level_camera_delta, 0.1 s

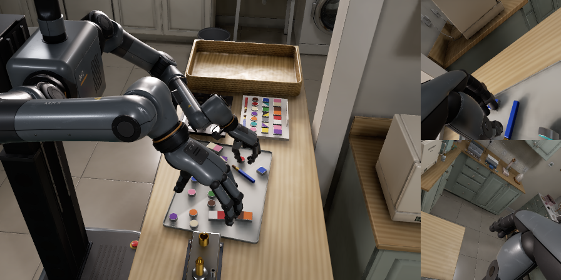R 6 582 540, 0 100 0, 91 0 -41, 96, tips 17 -13 122, 29 106 123, 6 107 125, -18 107 121. L 138 953 1064, 0 100 -1, -100 0 3, 18, tips 17 -29 124, 25 -64 125, 6 -64 124, -13 -40 67. Base. Camera 1033, 1 63 77, 100 -2 0

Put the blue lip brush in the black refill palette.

R500500500 L499503501501468500500t500500500i500500500m500500500r500500500 B500500500
